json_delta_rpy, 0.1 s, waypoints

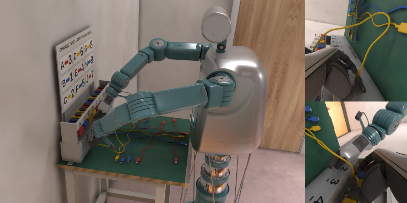R 594 110 148, 57 3 -82, -8 100 -2, 4, tips 19 33 107, 19 59 108, 6 45 62. L 593 163 52, 58 -4 -81, 5 100 -1, 4, tips 18 -33 106, 19 -59 107, 7 -45 62. Base. Camera 155 1277 847, 13 -89 -43, -98 -17 5

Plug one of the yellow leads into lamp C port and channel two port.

{"right": {"position": {"x": 3.4, "y": -0.7, "z": -1.6}, "rotation": {"roll": 0.2, "pitch": 0.0, "yaw": -0.2}, "grip": 0.00, "thumb": {"thumb_x": 0.0, "thumb_y": 15.5, "thumb_z": -8.5}, "index": {"index_x": 2.4, "index_y": -14.0, "index_z": -8.5}, "middle": {"middle_x": 0.0, "middle_y": -0.7, "middle_z": 0.8}}, "left": {"position": {"x": 1.6, "y": 0.7, "z": -0.3}, "rotation": {"roll": 0.3, "pitch": -0.3, "yaw": 0.1}, "grip": 0.00, "thumb": {"thumb_x": 0.0, "thumb_y": -13.0, "thumb_z": -6.5}, "index": {"index_x": 1.3, "index_y": 12.0, "index_z": -7.5}, "middle": {"middle_x": 0.0, "middle_y": 0.9, "middle_z": 0.8}}, "base": {"forward": 0.1, "left": 0.0, "turn_left": 0.0}}
